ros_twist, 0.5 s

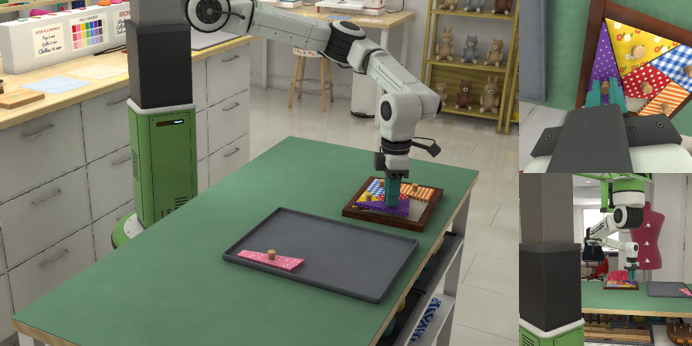R 757 300 49, 0 0 -100, -91 42 0, 15. Base. Camera 1916 -603 711, -83 40 -38, 43 90 1

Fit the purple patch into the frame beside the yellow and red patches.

twist: {linear: {x: -0.009, y: -0.007, z: -0.023}, angular: {x: 0.00, y: 0.00, z: 0.00}}
gripper: {position: 0.000}
cmd_vel: {linear: {x: 0.000, y: 0.000}, angular: {z: 0.000}}
